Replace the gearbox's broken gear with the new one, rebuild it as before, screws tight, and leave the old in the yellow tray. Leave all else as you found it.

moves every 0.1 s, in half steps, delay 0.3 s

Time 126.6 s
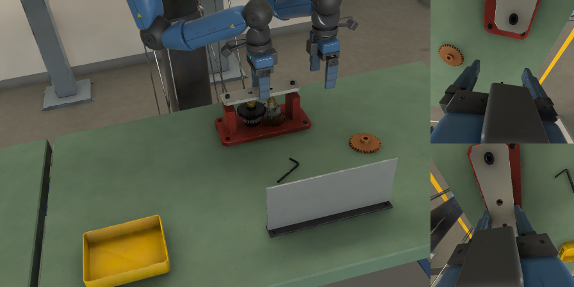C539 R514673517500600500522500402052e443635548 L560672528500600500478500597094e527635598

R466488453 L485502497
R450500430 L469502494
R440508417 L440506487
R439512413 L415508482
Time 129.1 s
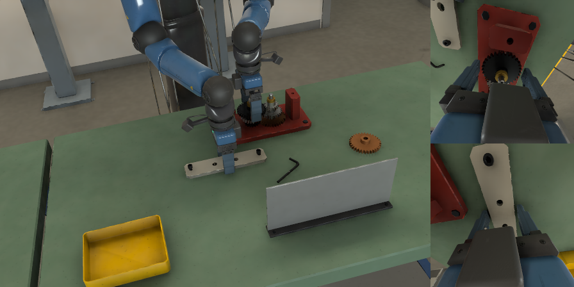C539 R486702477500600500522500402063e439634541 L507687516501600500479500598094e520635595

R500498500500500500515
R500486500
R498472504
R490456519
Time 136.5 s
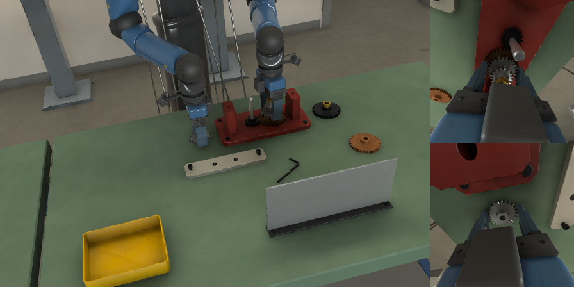C539 R468702507500600500522500402075e418634569 L522692519500600500466500594063e523635599

R500466503 L500482500
R501436502 L498464501
R501412502 L498448501
R504404502 L498438501
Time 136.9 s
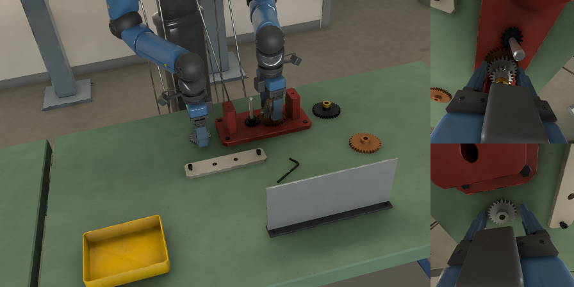C539 R468698507500600500522500402075e417634569 L522691519500600500466500594063e523635599

R504406502500500500465 L498438501
R504428502 L498448501500500500500
R501454502 L498462501
R500478503 L498480501
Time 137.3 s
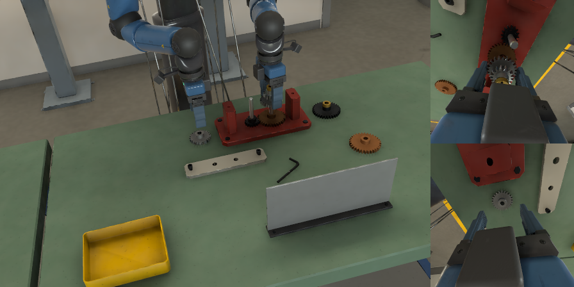C539 R469678507501600500522500402075e418634568 L522679519500600500466500594063e523635598

L499492498
R500500500
hold
hold
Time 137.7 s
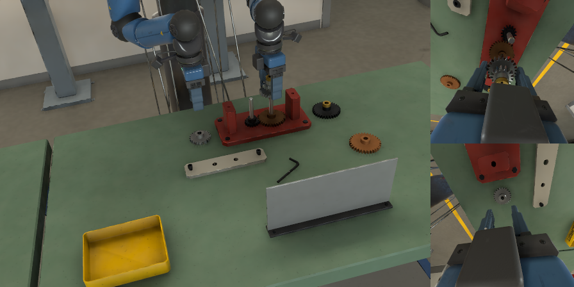C539 R469672508500600500522500402040e419635567 L522674519500600500466500594063e523635597

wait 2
R513500503 L509488508
R529500507 L521482516500502500500
R554500512 L545488530500504500500
R576500518 L571496545500504500500
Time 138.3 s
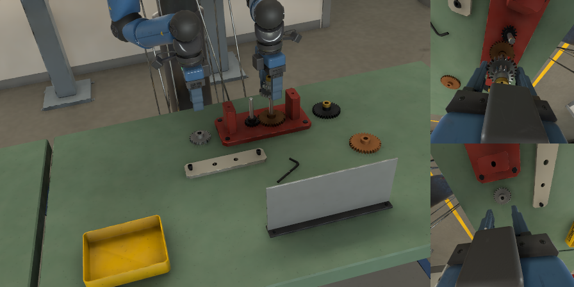C539 R469672508500600500522500402040e419635566 L522674519500600500466500594063e523635597

R592500520 L583504556500504500500
R597500524 L587510558500506500500
R600502524 L588514560502506499500
R599504523 L587514558500506497500
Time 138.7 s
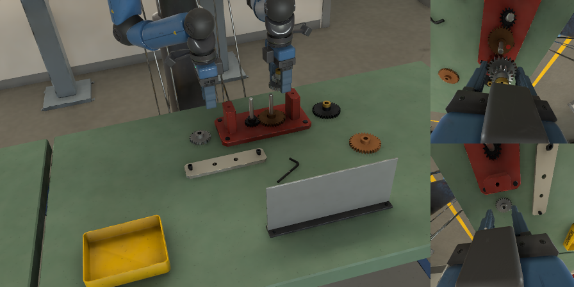C539 R483672510500600500522500402040e425636558 L534672527500600500468500595063e523636605

R595514521 L585516557499506498500
R589528520 L585520557502506499500
R576548518 L581534555502506499500
R563566513 L575550550500506497500
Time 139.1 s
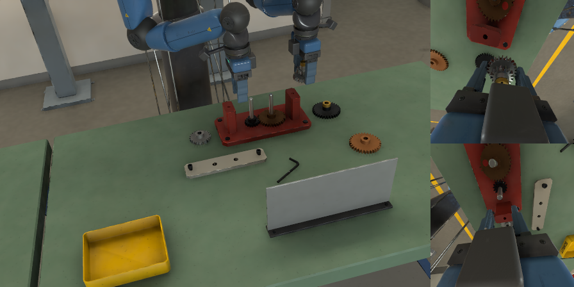C539 R505673515500600500522500402040e438635550 L553676540500600500473500596063e521636612

R538574508 L559568540
R515568503 L541578528500502500500
R503550500 L523570515500502500500
R499528498 L507552505
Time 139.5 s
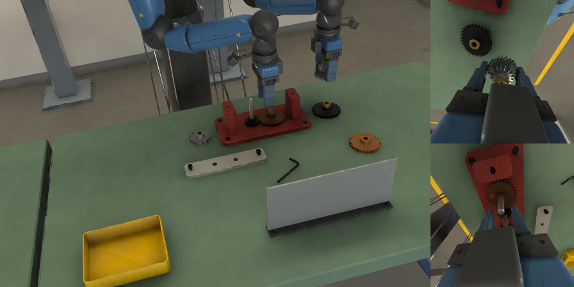C539 R521685519500600500522500402040e447634548 L570685551500600500477500597063e519636612

R497512500 L500532500
L500518500
L500506500
hold
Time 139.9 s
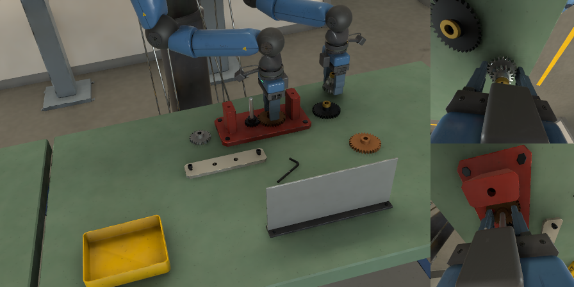C539 R522695519500600500522500402040e447634548 L574700554500600500478500598063e519636612

hold
R500500500500500500475 L498500501500500500512
hold
hold
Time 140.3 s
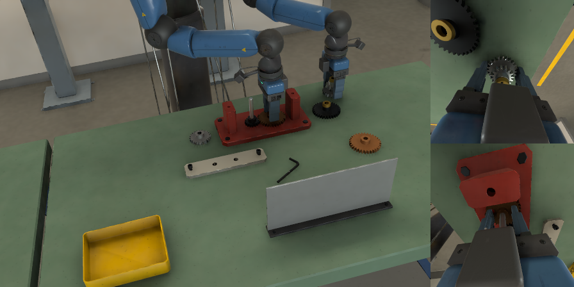C539 R522695519500600500522500402040e447634548 L574701554500600500478500598063e519636612

hold
hold
L500500500
L500492500500500500519
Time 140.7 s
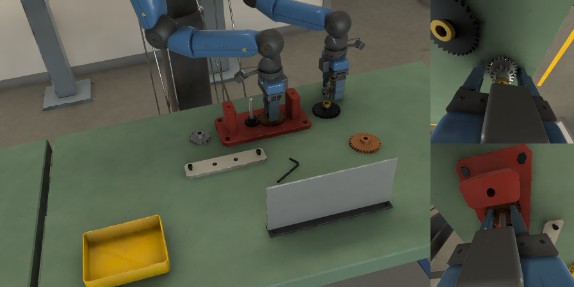C539 R522695519500600500522500402025e447634548 L574701554500600500478500598075e519636612

L500480500
R500496500 L501458494
R500490500 L500436487
R500474500 L503430469
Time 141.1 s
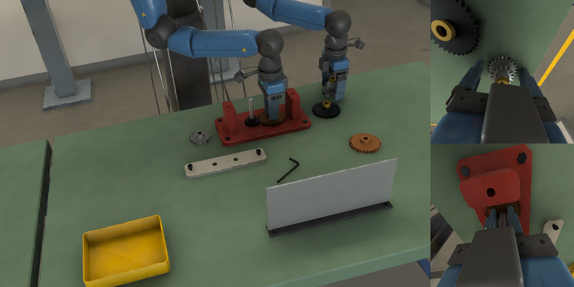C539 R522695519500600500522500402025e447634548 L574700554500600500478500598094e519636612

R500458500 L507440445
R500444500 L509462423500498500500
R500438500 L512486407
R500438500 L513504402500498500500
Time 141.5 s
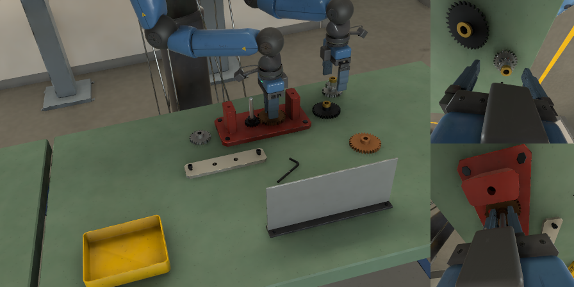C539 R522691519500600500522500402025e447634548 L575687549500600500478500598094e523636608

R500438500 L513514402
R500446500 L513520402500498500500
R500460500 L513520402
R496470495 L513518402497498500500
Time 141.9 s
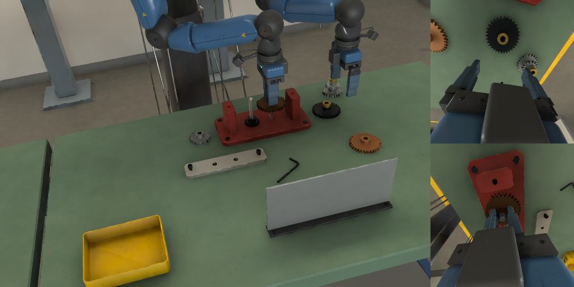C539 R522679519500600500522500402025e448634547 L578685529500600500476500597094e533634592

R491474489 L513518402497496500500
R477476472 L511520403
R460480448 L510518409
R446486431499500498500 L509514426
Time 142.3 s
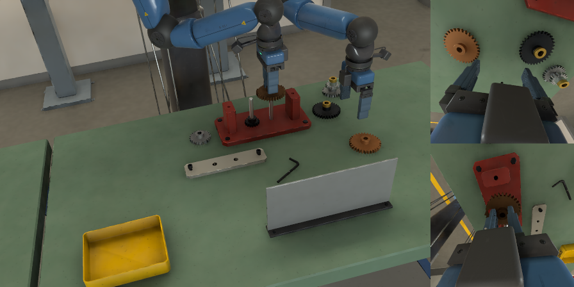C539 R521670518500600500522500402025e449633547 L580690507500600500475500597094e542627574

R439490423 L506508451499498498500
R437494420 L503504475
R435496421
R435498421
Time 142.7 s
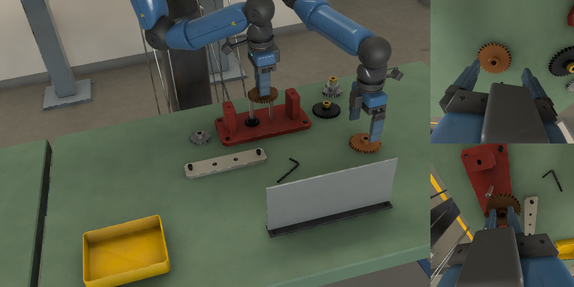C539 R512667506501600500522500402025e445634545 L583694489500600501474500597094e548616557

R437498420
R437496417
R437496417500500503500
R436498418
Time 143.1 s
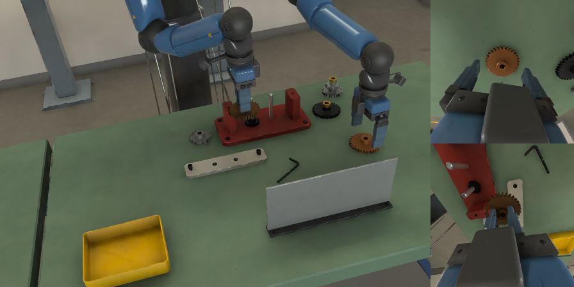C539 R498667488501600500522499402025e443634541 L583694487501600500473500596094e548615556

R436498418
R436496418 L500498500
R436496418
R437496420
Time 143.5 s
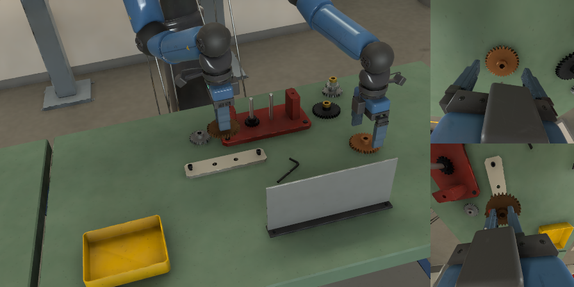C539 R484667470500600500522500402025e442632533 L583694487501600500473500596094e548615556

R437496417
R437496417
R437496417
R438496419
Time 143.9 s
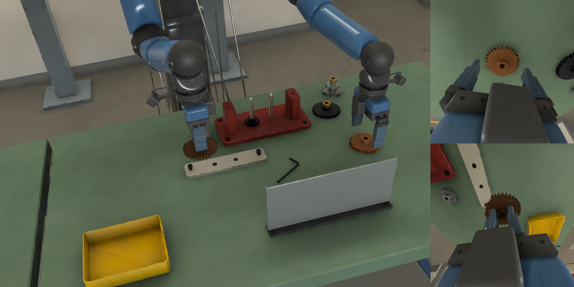C539 R470667452500600500522500402025e441629522 L583694487501600500473500596094e548615556

R437496417
R436494418
R438494419
R440494420
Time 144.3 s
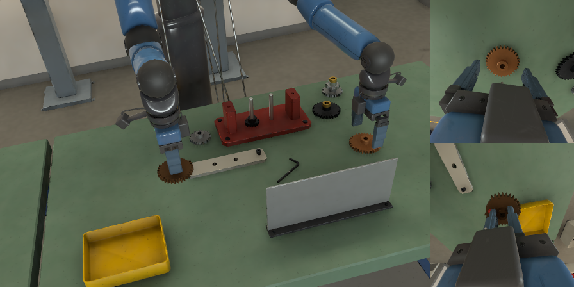C539 R456667434500600500522500402025e438623509 L583694486501600500473500596094e548615556

R442494423
R454494437
R469494459
R485494479
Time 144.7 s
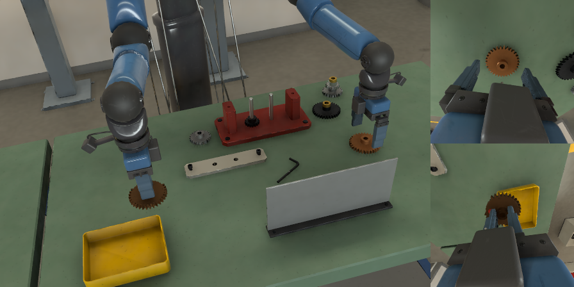C539 R441667416500600500522500402025e434613494 L583694486501600500473500596094e548615556

R496494493500500500500
hold
hold
hold
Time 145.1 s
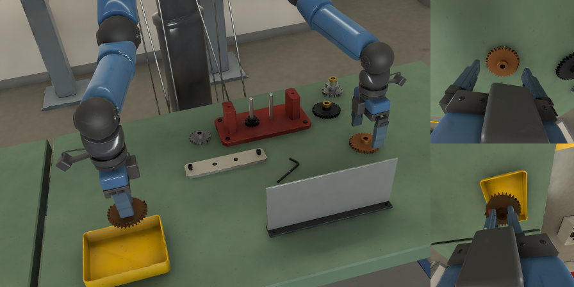C539 R435667408500600500522500402025e432607488 L583694486501600500473500596094e548615556

hold
L498514501
L498530501
L500532503
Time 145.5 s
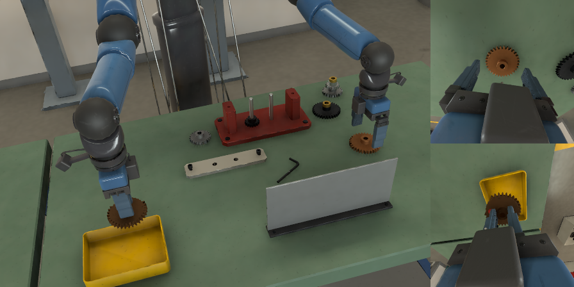C539 R435667408500600500522500402025e432607488 L583694486501600500473500596094e548615556

L501524502
L500514500498500501500
hold
hold
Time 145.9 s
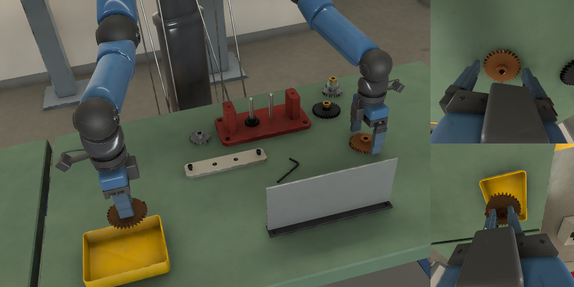C539 R436667408500600500522500402025e432607488 L583700487501600500473500596094e549613554

L500498503500500500479
hold
hold
hold
hold
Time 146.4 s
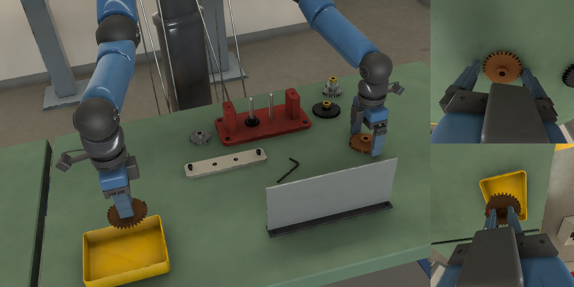C539 R435667408500600500522500402025e432607488 L583701487500600500473500596090e550613553

hold
L501496502
L501484502
L498464501
L494434502
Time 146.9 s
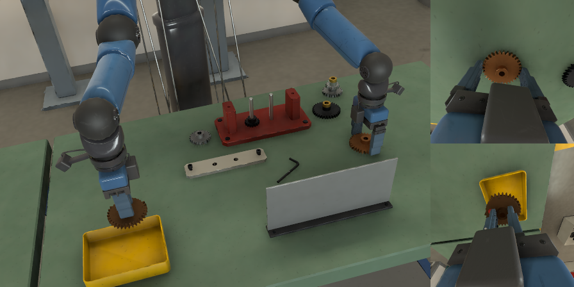C539 R435667408500600500522500402025e432607488 L583701487500600500473500596084e550613554

L484412508500502500500
L467410519
L449424529500504500500
L429450540500506500500
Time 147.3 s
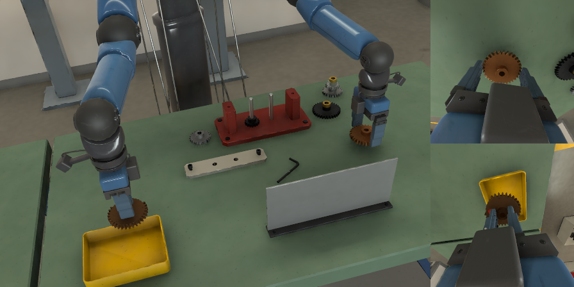C539 R436667408500600500522500402025e432607488 L581689487500600500474500596084e546618559

L414472547500506500500
L405482552501506502500
L404482553501506502500
L404482553500508500500
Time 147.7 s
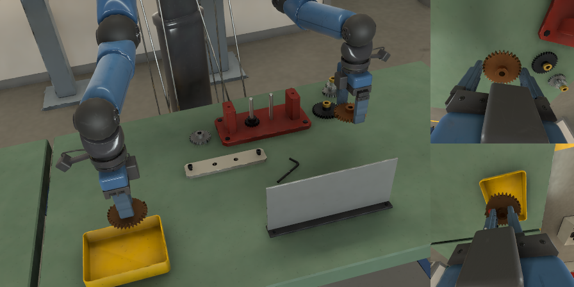C539 R436667408500600500522500402025e432607488 L567677495501600499477501597084e537626570

L404482553500508500500
L404482553501506502500
L405484552501506502500
L408486549500506500500
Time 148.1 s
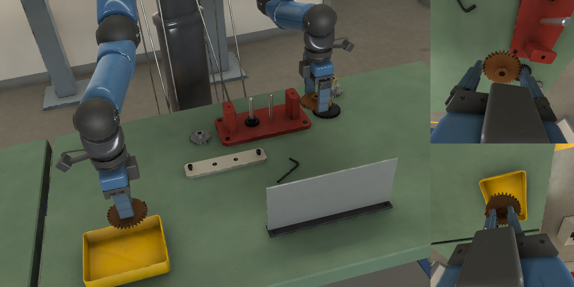C539 R436667408500600500522500402025e432607488 L546674506501600500482501598084e528632583

L417492544500506500500
L441502533
L465510521501502502500
L486506509
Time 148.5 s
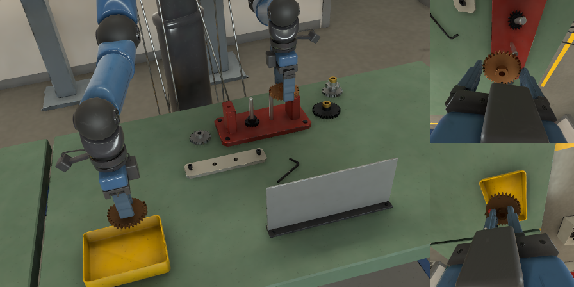C539 R435667408500600500522500402025e432607488 L526671517501600500487500599084e523635594

L497500503
hold
hold
L498502501
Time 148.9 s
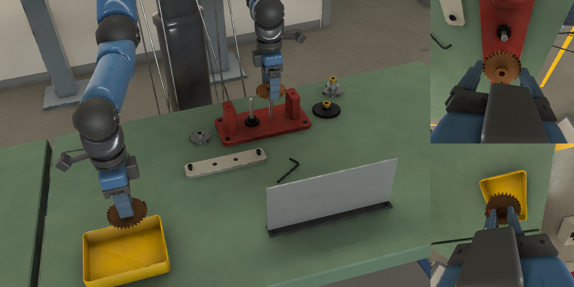C539 R436667408500600500522500402025e432607488 L522673519500600500487500599084e523635596

L500510503
L500516503
L500520503
L498534501
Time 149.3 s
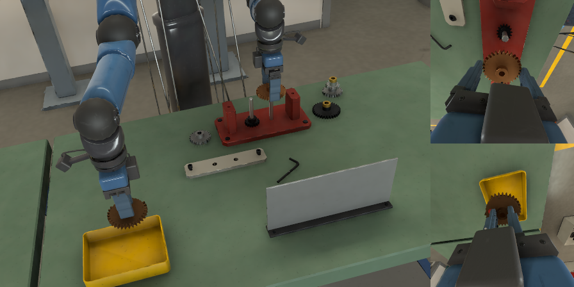C539 R435667408500600500522500402025e432607488 L522674519500600500488500599084e523635597

L498552501
L501560502
L500560503
L500546503
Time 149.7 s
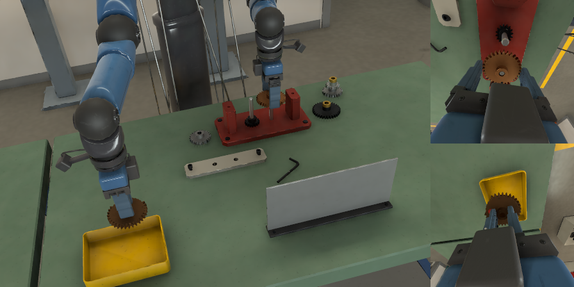C539 R436667408500600500522500402025e432607488 L522683519500600500487500599084e523635598

L500532503
L501522502
L501516502
hold
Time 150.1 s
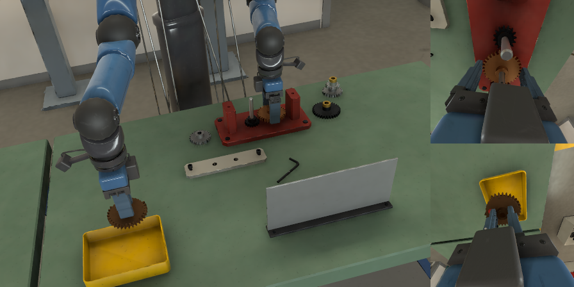C539 R435667408500600500522500402025e432607488 L522694519500600500488500599084e523635599

L498498501
hold
hold
L501500502498500501510
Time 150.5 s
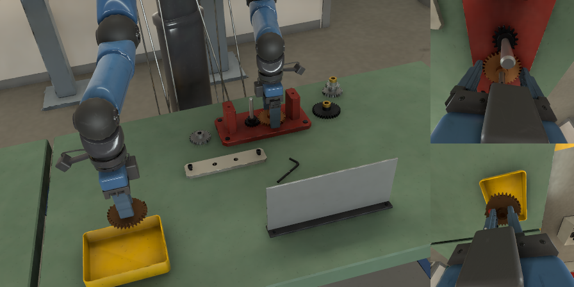C539 R435667408500600500522500402025e432607488 L522697519500600500488500599084e523635599

hold
hold
hold
hold
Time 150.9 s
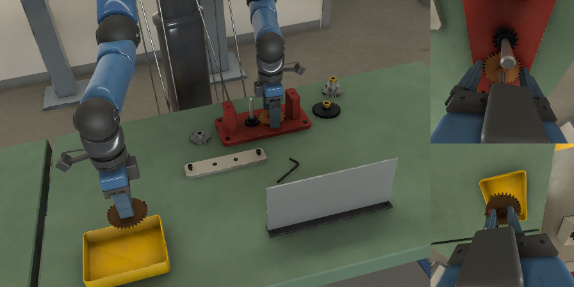C539 R435667408500600500522500402025e432607488 L522697519500600500487500599084e523635599

L500500503
hold
hold
hold
hold
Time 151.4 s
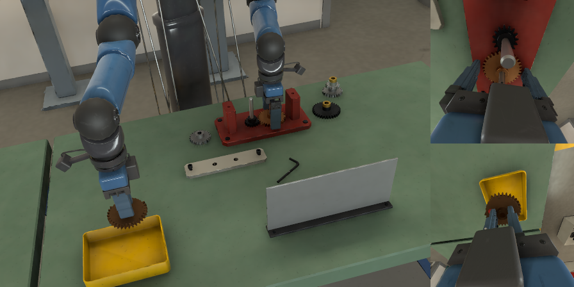C539 R435667408500600500522500402025e432607488 L522697519500600500488500599094e523635599

L500498500
L500486500
L501468502
L505442506
L512422511
L526416520
L545424530502498499500
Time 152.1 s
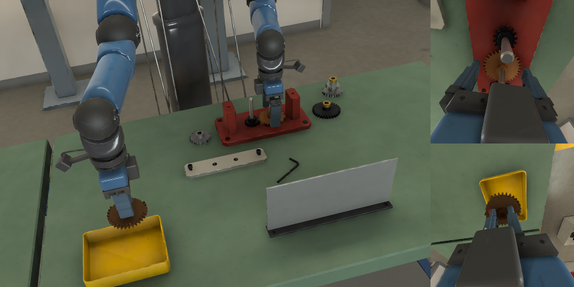C539 R435667408500600500522500402025e432607488 L522692519500600500488500599094e523636600

L564446543502496499500
L578472555500494500484
L585494560
L587508558502496499500
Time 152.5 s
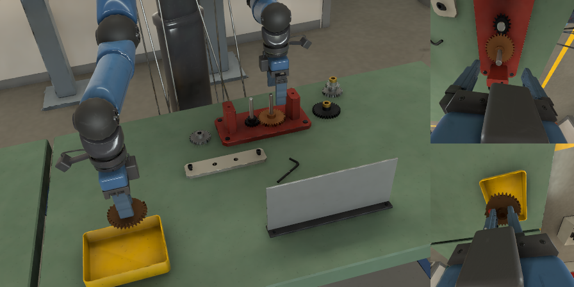C539 R435667408500600500522500402025e432607488 L529675524500600500487500599094e523636603

L587514558502494499500
L587514558
L587518558499496498500
L585522557500494497500
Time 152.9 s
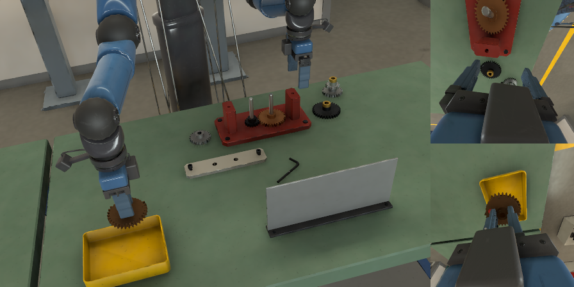C539 R436667408500600500522500402025e432607488 L548674537499600500483500599087e522636610

L577532553
L566540546502496499500
L544538531
L521530513
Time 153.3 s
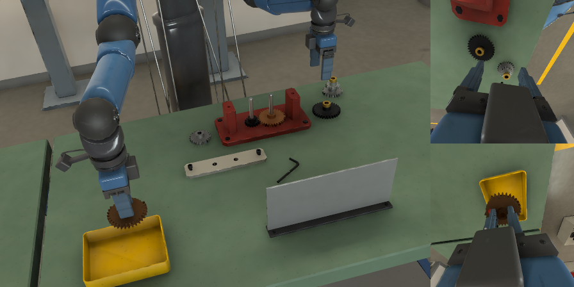C539 R435667408500600500522500402025e432607488 L566679549500600500480500598078e520636612

L507518505
hold
hold
hold
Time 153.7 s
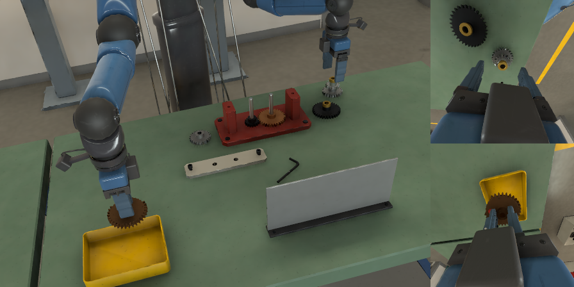C539 R436667408500600500522500402025e432607488 L574686554499600500478500598078e519636612

L503514503
L503534503
L500554503
L501564502499498498500
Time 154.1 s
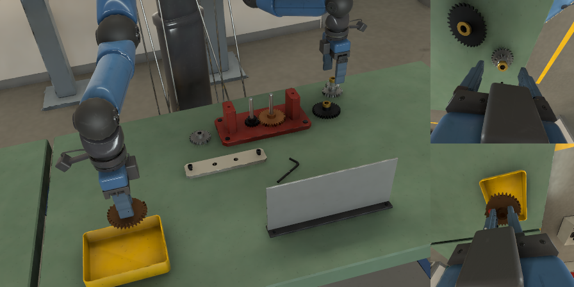C539 R435667408500600500522500402025e432607488 L574687554500600500478500598078e519636612

L501552502
L500532503
hold
L501502502
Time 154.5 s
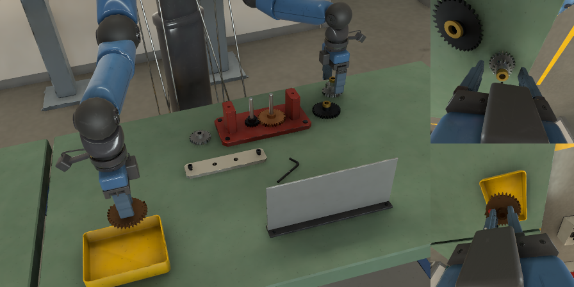C539 R436667408500600500522500402025e432607488 L574699554500600500477500597078e519636612

hold
L500500500500500500475
hold
hold
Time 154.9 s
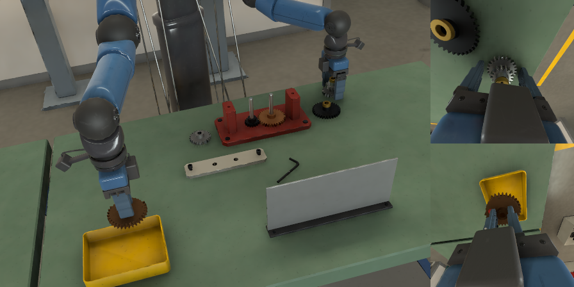C539 R435667408500600500522500402025e432607488 L574702554501600500477500597078e519636612

hold
L500498503
hold
L500490503
L500474500
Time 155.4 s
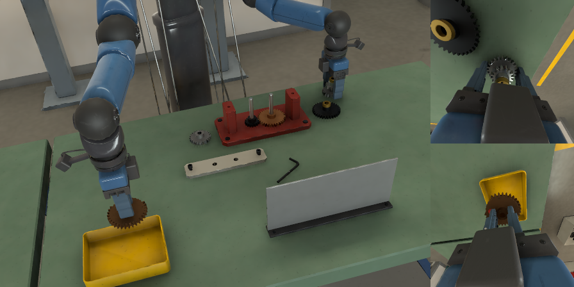C539 R435667408500600500522500402025e432607488 L574702554501600500477500597063e519636612

L495450497
L484422490
L465412479
L445418465
